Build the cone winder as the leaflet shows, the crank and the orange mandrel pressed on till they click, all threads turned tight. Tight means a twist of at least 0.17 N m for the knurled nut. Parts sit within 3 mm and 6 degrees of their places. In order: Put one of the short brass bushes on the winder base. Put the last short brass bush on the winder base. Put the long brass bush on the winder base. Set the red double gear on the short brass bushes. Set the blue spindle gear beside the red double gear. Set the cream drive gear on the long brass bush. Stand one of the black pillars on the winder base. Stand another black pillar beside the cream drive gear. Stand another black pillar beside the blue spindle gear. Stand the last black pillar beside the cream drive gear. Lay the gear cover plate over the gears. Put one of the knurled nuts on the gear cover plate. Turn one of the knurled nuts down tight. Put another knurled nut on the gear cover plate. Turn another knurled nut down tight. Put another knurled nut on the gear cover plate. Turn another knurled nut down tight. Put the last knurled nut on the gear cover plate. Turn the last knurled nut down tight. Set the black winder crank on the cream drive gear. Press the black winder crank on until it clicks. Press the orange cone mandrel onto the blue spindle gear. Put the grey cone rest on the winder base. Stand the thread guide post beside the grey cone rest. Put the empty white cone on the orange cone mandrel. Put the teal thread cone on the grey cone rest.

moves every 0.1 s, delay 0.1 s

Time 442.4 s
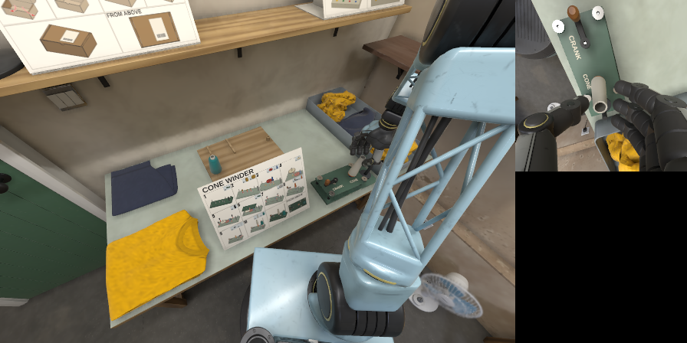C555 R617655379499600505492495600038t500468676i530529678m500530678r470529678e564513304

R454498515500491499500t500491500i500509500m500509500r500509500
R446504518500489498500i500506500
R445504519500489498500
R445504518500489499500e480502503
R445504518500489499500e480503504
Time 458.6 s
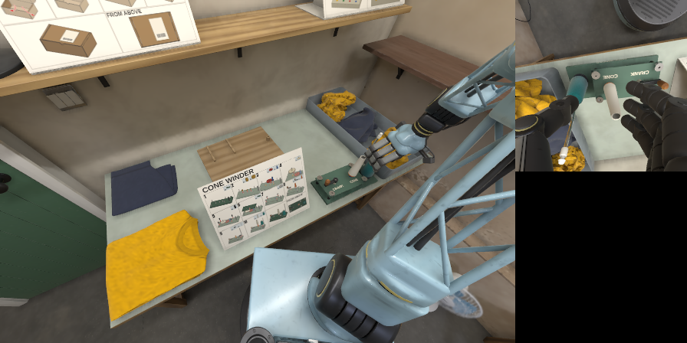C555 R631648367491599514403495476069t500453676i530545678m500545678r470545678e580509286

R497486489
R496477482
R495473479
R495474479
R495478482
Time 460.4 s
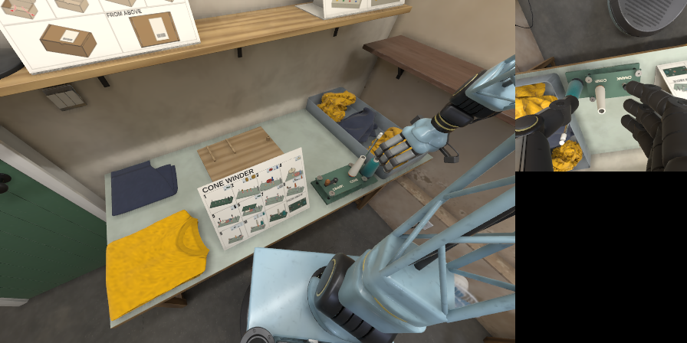C555 R628632354491599514403495476069t500453676i530545678m500545678r470545678e570504269

done
